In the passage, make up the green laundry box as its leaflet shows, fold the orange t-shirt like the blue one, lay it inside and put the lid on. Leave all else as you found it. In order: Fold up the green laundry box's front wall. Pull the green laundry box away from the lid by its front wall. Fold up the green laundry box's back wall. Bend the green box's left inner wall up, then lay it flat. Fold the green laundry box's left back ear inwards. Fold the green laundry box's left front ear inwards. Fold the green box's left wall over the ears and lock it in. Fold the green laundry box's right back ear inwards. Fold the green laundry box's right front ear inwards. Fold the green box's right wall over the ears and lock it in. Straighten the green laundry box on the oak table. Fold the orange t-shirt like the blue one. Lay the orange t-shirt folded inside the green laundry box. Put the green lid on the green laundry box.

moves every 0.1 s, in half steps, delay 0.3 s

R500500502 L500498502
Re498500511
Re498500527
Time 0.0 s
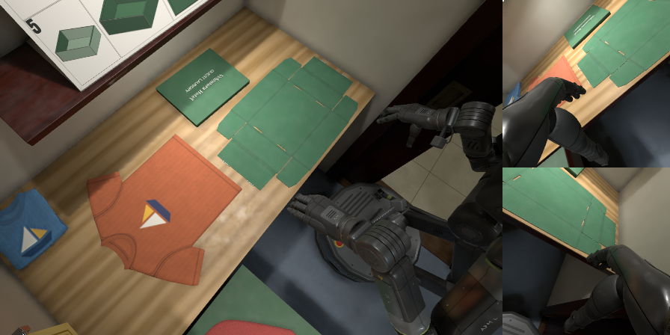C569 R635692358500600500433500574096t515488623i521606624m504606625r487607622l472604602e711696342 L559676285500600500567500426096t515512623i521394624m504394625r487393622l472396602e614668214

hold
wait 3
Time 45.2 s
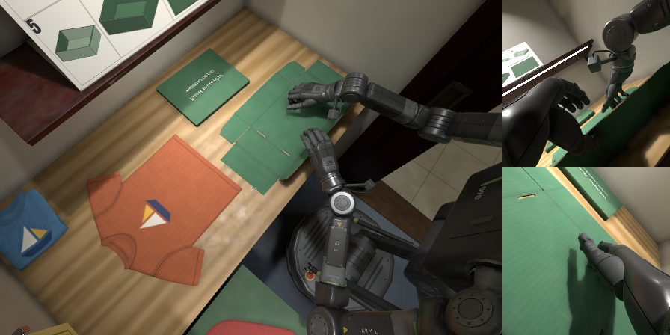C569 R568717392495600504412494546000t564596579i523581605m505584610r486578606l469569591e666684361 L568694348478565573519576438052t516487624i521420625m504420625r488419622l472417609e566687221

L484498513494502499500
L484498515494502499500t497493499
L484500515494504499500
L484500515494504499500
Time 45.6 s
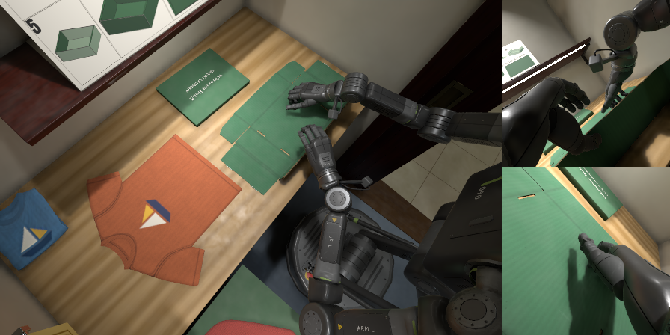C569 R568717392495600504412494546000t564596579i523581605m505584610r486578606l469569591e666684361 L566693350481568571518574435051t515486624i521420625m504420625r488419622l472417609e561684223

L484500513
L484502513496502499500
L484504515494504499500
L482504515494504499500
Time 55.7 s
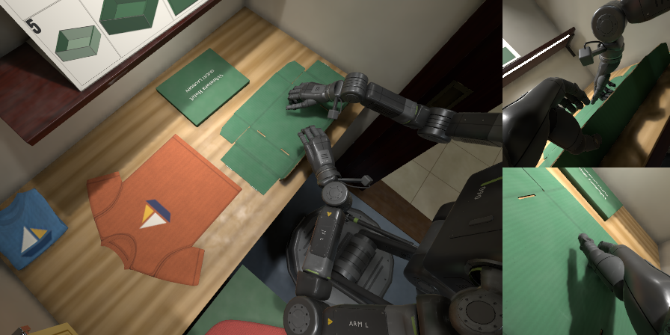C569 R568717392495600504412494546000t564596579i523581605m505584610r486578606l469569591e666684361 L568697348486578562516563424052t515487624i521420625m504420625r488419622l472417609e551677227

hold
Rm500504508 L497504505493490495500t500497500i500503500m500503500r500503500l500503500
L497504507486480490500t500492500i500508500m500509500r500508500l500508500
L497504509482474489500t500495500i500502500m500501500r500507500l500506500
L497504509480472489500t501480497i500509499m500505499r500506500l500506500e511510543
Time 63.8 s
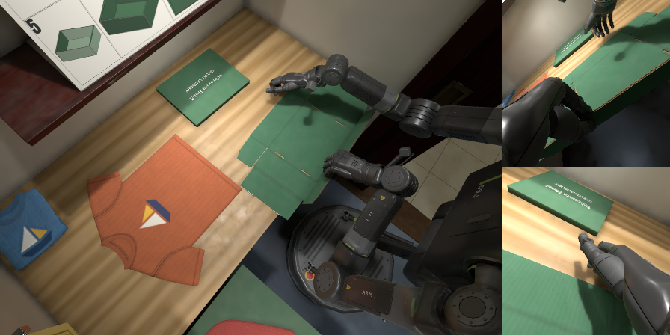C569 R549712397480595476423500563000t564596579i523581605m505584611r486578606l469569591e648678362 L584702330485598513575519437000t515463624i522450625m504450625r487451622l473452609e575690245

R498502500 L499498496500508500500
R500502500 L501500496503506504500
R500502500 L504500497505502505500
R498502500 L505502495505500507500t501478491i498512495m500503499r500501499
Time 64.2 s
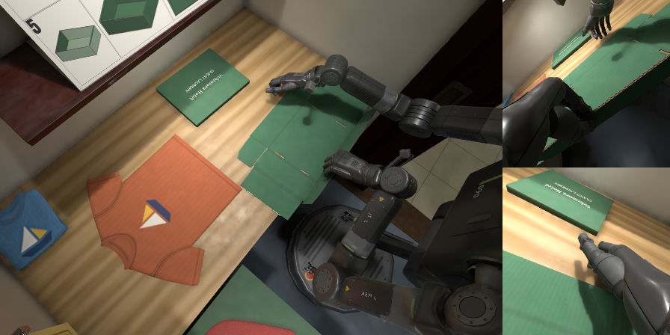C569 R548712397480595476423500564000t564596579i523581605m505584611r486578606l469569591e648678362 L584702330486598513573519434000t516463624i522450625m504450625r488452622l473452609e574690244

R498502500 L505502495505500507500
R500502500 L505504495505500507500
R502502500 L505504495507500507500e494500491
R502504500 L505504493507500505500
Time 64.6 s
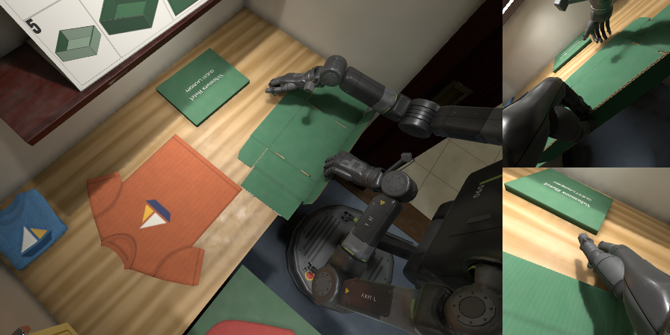C569 R548713398480595476423500564000t564596579i523581605m505584611r486578606l469569591e647678362 L585702329482597516571524434000t516463624i521450626m504450625r488452621l473452609e573690242

L505504495505500505500
R500502498 L505504495505500507500
R500502498 L505504495505500507500
hold
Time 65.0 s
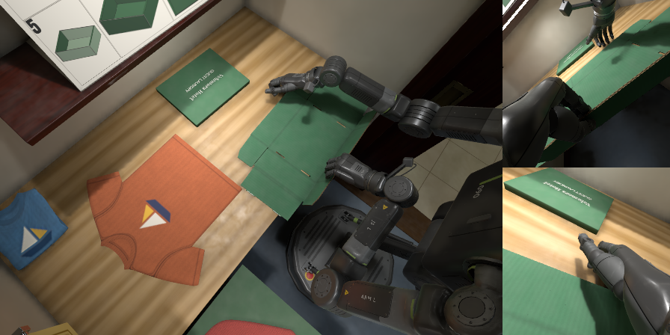C569 R548714398480595476423500564000t564596579i523581605m505584611r486578606l469569591e647678362 L585702329478595520570530435000t515462624i521449626m504450625r488452621l473452609e572690240

hold
hold
L502502498503502504500
L503504495505504505500
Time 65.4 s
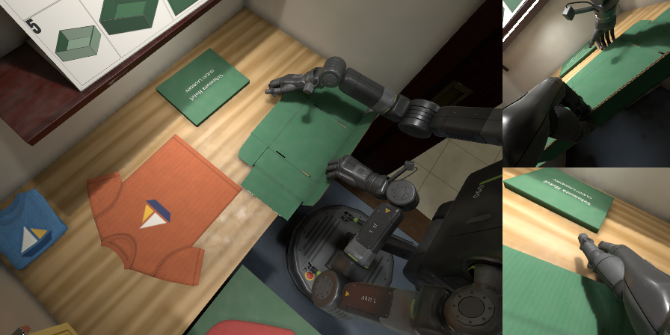C569 R548715398480595476423500564000t564596579i523581605m505584611r486578606l469569591e647678362 L586703328474594523569534436000t515462624i521449626m504450625r488452621l473452609e573691239

L503506493505504507500
L503506495505502507500
L503506495505502507500
L503506495507504507500
L503504495507504507500
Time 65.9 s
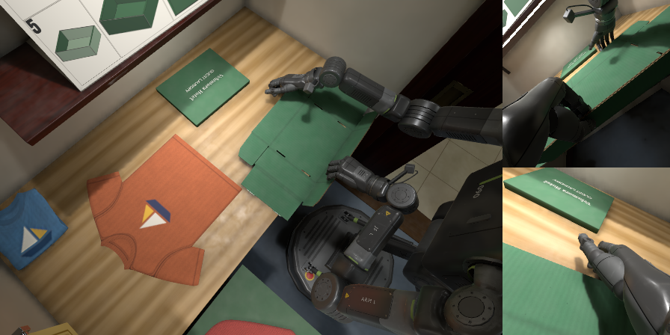C569 R548715398480595476423500564000t564596579i523581605m505584611r486578606l469569591e647678362 L586704328472592526566538435000t515462624i521449626m504450625r488452621l473452609e572691237

L503504495505504507500i499514494r500501500
L501504496
hold
hold
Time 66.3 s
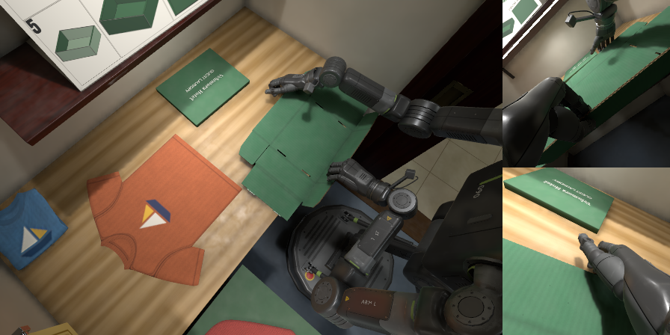C569 R548715398480595476423500564000t564596579i523581605m505584611r486578606l469569591e647678362 L587704327468590530563544436000t515462624i521449626m504450625r488452621l473452609e572691234

hold
R503498493
R508498486 L498498500500500498500
R509500482 Lt500479491
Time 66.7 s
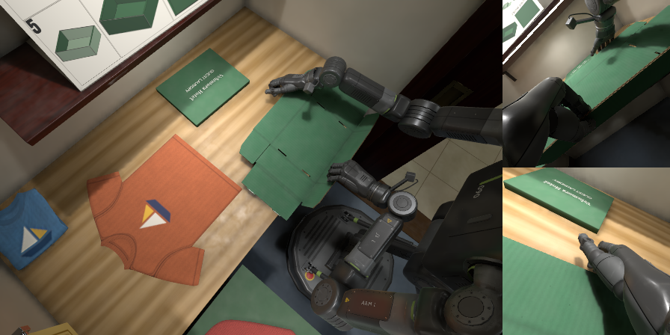C569 R548715398480595476423500564000t564596579i523581605m505584611r486578606l469569591e647678362 L587705327466589532561546436000t515462624i520449626m504450625r488452621l473452609e572690233

R509500482 L498498500498500498500
R509500484 L498498500497500496500
R509498484
R509500484 L498498500
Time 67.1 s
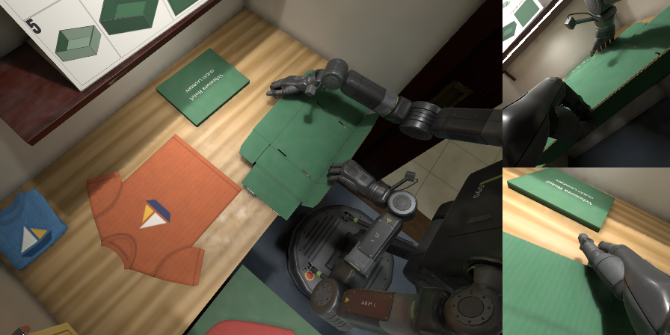C569 R549715396480595476423500564000t564596579i523581605m505584611r486578606l469569591e649679361 L587705327467589531562545436000t515462624i520449626m504450625r488452621l473452609e572690234

R509498482 L498498500498500498500
R509498482 L498498500497500496500
R508498485 L498498500
R506500489
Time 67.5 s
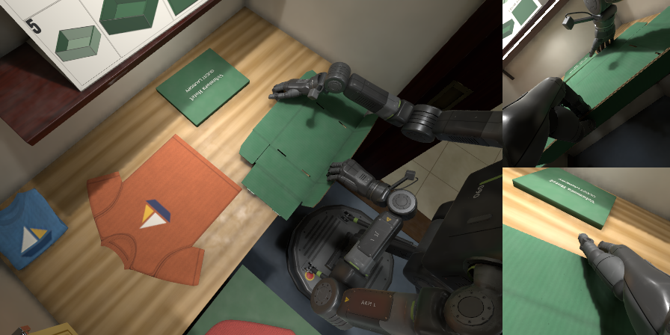C569 R551715393480595476423500564000t564596579i523581605m505584611r486578606l469569591e651681360 L587704327468590530562544435000t515462624i520449626m504450625r488452621l473452609e572690234

L498500500
Rl500499500
hold
hold
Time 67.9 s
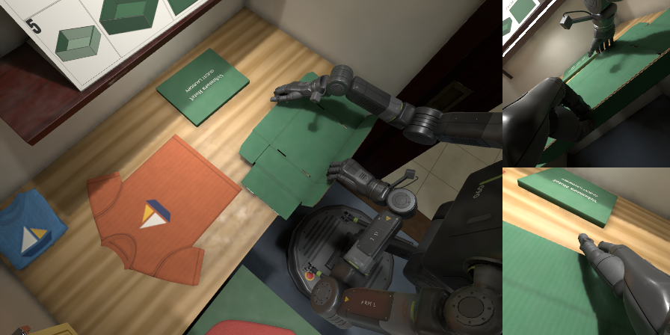C569 R553715390480595476423500564000t564596579i523581605m505584611r486578606l468569591e653683359 L587704327470591529563542435000t515462624i520449626m504450625r488452622l473452609e572690234

L498500500497500496500
Rl500499499 L498498502495500495500
L496498503495500495500
L496498503495500495500
Rl500499500 L496496503495500495500
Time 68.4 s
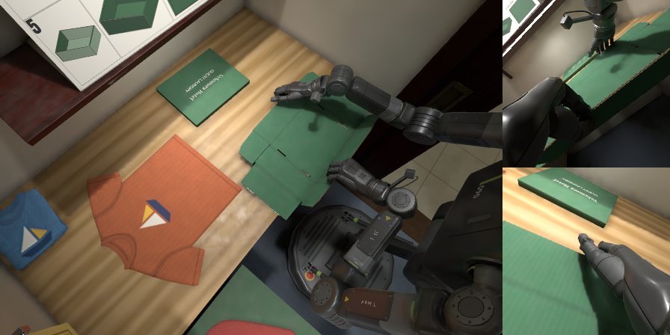C569 R553715390480595476423500564000t564596579i523581605m505584611r486578606l468569591e653683359 L587704327470591529563541435000t515462624i520449626m504450625r488452622l473452609e572690235

L498496502495500495500t500484495i500511496m500503499
L498498502t500495499i500504499m500501500r500501500
Lt500501500i499500500m500499500r500499500l500499500
Rl500500501 Li499498500m500498500r500498500l500498500
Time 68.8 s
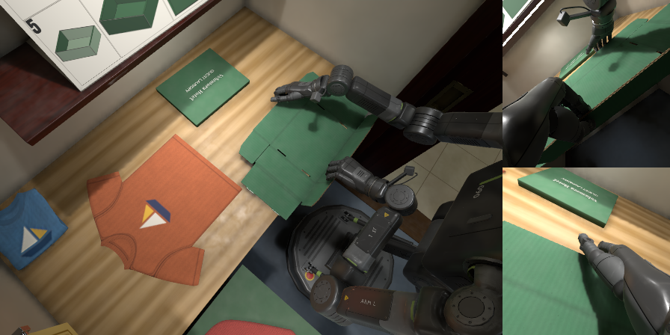C569 R553715390480595476423500564000t564596579i523581605m505584611r486578606l468568590e653683359 L586704328474593525565536433000t515462624i520449626m504450625r488452622l473452609e572690236

Lt500501499i500496500m500497499r500497500l500497500
Lt500501499i500494501m500497500r500497500l500497500
Lt500504499i500490499m500493500r500493500l499495500
Lt500511500i500481500m500487501r500484500l500488500
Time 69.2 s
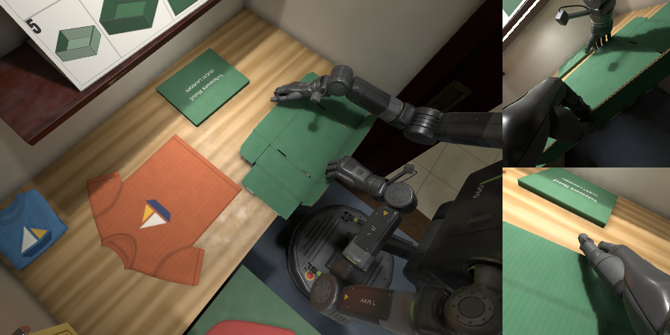C569 R553715390480595476423500564000t564596579i523581605m505584611r486578606l468568591e653683358 L586704328475594524565535433001t515465625i520449626m504449625r488451622l473451608e572690237

Lt500514500i501482499m500485500l499483501
Lt500508500i501489499m500489500r500490500
Rl500501500 Lt500501500i501497500r500493500l500490500
Ll501495500
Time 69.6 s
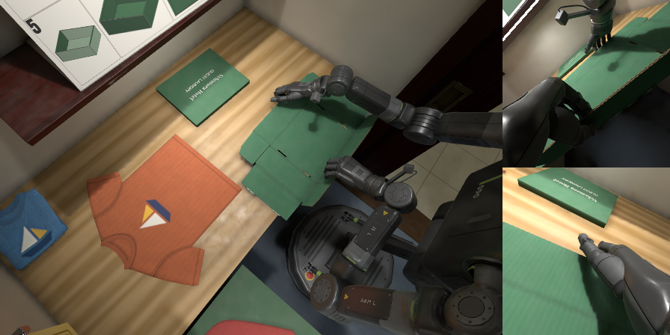C569 R553715390480595476423500564000t564596579i523581605m505584611r486578606l468568591e653683358 L586704328475594524565535433014t515470624i520440626m504441625r487443622l472444609e572690237

hold
hold
hold
hold
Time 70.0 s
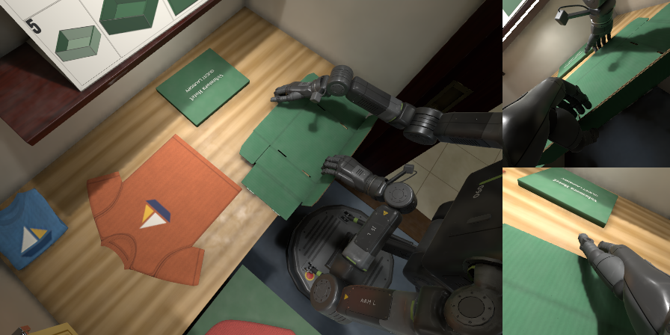C569 R553715390480595476423500564000t564596579i523581605m505584611r486578606l468569591e653683358 L586704328475594524565535433032t515477624i521429626m504430625r487430622l472429609e572690237

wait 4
L504482497t500499500i500502499r500503500l500503500e493496507
L507466495t501494499i500504499m500501500
R502498498 L509456492t500498500i500503500m500502500r500502500l500502500
L507456493t500497500i500501500m500501500
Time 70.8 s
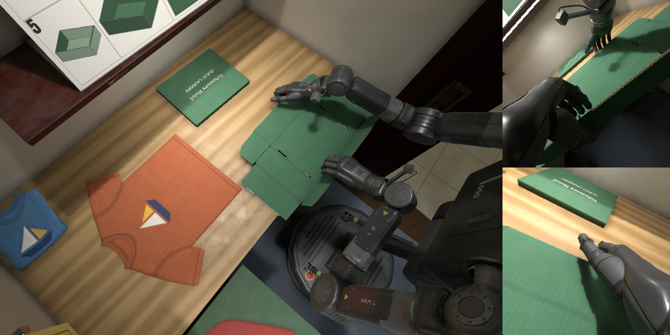C569 R553715390480595476423500564000t564596579i523581605m505584611r486578606l468569591e653683358 L586704328475594524565535433032t515477624i521430626m504430625r487430622l473428609e572690237

R504498497 L507456493t501490498i500504499m500503499
L505458495t500498500i500503500m500504500r500503500l500503500
R502498498 L493468505497504496500t500499501i500503501r500505500l500505500
R501498496 L479478520493506493500t499501502i500502501m500504501r500505500l500505500e482488525
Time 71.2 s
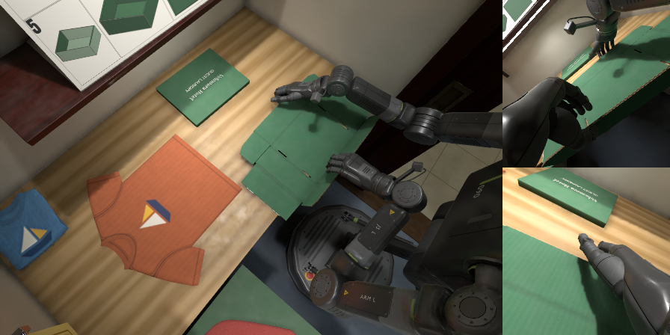C569 R553715390480595476423500564000t564596579i523581605m505584611r486578606l468569591e654683358 L587695327475594524565535433025t515473624i521433625m504432625r487432622l473430609e572690240

R501498496 L470484527490508491500t500498501i500504500m500504500r500505500l500506500e476484526
R502498498 L469486530490508491500t500496500i500506500m500505500r500505500l500505500e478484526
L470486529492508491500t500494500i500505500m500505500r500505500l500506500e482486523
R504498497 L470488529492506491500t500495500i500505500m500505500r500505500l500506500e482486523
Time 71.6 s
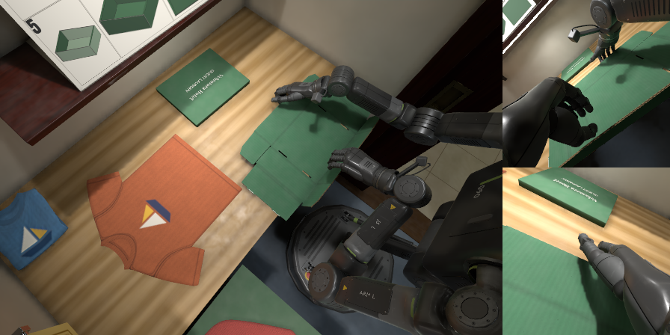C569 R553715389480595476423500564000t564596579i523581605m505584611r486578606l468569591e654683358 L586690329478595522564531430018t515469625i521437626m504437625r487437622l472435609e571689244

L468500528493506493500t500495500i500506500m500505500r500505500l500506500
L466512528491508493500t500495500i500506500m500505500r500505500l500505500
R502496498 L465520530491508493500t500495500i500505500m500505500r500505500
L465520530492508491500t500498499i500503499m500501500
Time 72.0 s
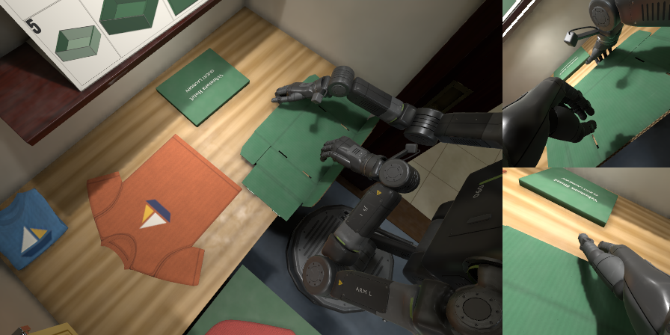C569 R554715389480595476423500564000t564596579i523581605m505584611r486578606l468569591e654683358 L580688335485597517562522425005t515464625i521443626m504443625r487443622l472443609e567686249

R503498495 L465520530492506491500t501491497i499506498m500503499
L466520528493506493500t501484494i499510496m500504498
L475528522495504495500t502484494
R502496498 L484534515t501495498i500505498m500501499
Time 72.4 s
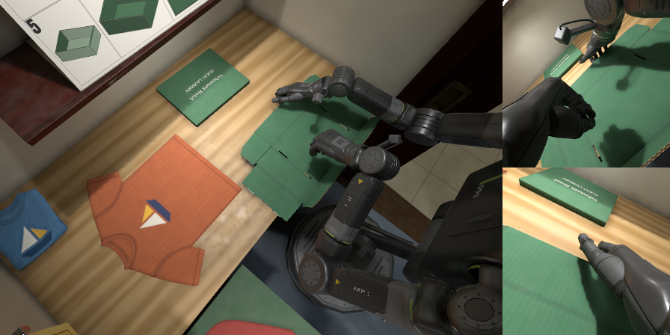C569 R554715389480595476423500564000t564596579i523581605m505584611r486578606l468569591e655683358 L573692341491599511559514421000t515460624i521449626m504447625r487449622l472447609e564684251

R504496497 L491540508t501498500i499504499m500500501
L493540505t501499499i500503499m501500500
R504496497 L493540505
L491538506e498502490
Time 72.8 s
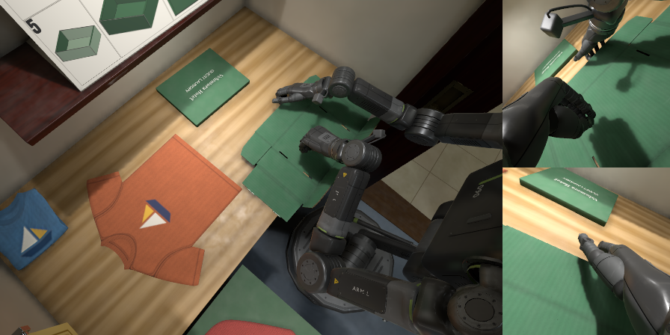C569 R554715389480595476423500564000t564596579i523581605m505584611r486578606l468569591e655683358 L568698345495600508558510419000t515457624i522448626m504449624r487449622l472447609e562682252

L494522503t501495499
R502498498 L498508500m499500500
hold
Lt501495498i500499500
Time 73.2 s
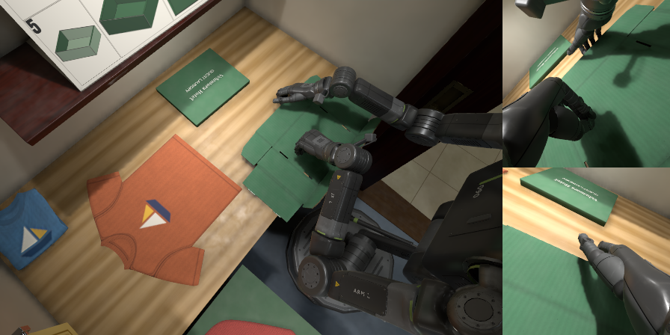C569 R555714389480595476423500564000t564596579i523581605m505584611r486578606l468569591e655684358 L567707347494600508558510419000t514460624i522451625m505449624r487449622l472447609e563684250

Lt501496498
hold
R500498498
L500500498
L500504500
L500508498
